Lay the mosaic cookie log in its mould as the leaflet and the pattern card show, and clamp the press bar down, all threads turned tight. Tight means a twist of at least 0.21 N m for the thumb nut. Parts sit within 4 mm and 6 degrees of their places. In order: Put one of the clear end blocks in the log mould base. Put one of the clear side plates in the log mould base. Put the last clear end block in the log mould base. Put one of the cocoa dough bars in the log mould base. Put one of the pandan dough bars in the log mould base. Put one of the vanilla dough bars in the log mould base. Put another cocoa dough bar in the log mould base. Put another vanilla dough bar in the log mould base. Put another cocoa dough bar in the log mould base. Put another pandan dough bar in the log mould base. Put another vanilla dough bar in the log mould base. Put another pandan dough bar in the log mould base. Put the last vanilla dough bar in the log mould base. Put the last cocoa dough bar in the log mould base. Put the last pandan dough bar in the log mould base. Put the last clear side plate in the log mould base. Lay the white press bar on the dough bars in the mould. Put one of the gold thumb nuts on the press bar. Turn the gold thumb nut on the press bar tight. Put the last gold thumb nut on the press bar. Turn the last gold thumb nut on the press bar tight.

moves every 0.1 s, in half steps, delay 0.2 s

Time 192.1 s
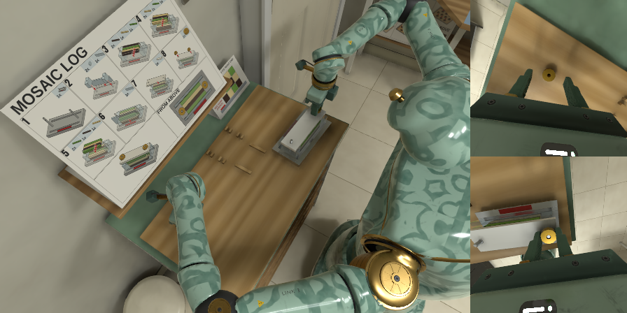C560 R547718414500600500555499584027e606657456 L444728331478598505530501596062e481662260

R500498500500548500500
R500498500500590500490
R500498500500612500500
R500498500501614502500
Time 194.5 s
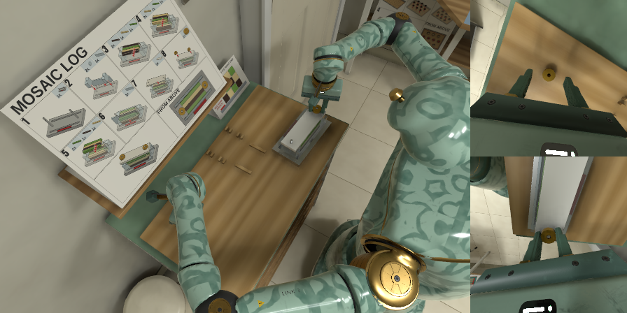C560 R547718414500600500405500532027e604678456 L445728331478598505530501596062e481662260

R500500500502616499500
R500500500501608502500
R501500502501566502500
R501500502500524500500
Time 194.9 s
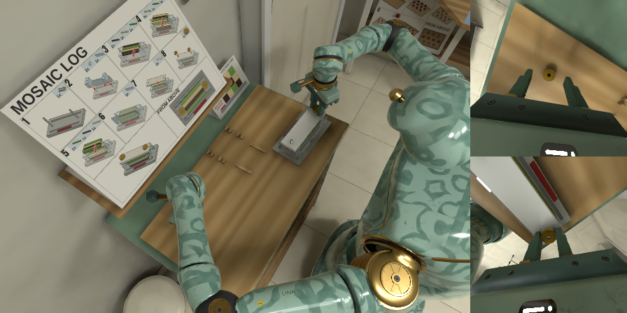C560 R547718414500600500461500592027e603683455 L445728331478598505530501596062e481662260

hold
hold
R501500502500500500512
hold
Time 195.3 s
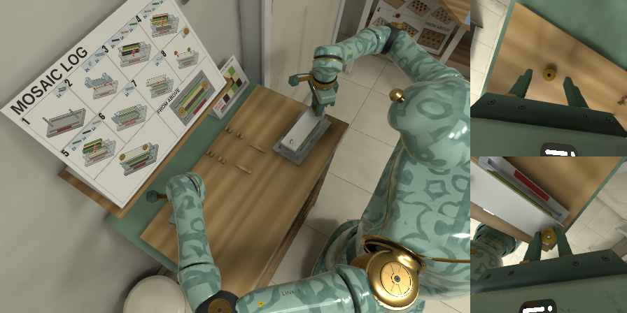C560 R547718414500600500480500598027e603685455 L445728330478597505530501596062e481662260

hold
R501498497
R501498497500490500500
R502498499500452500500
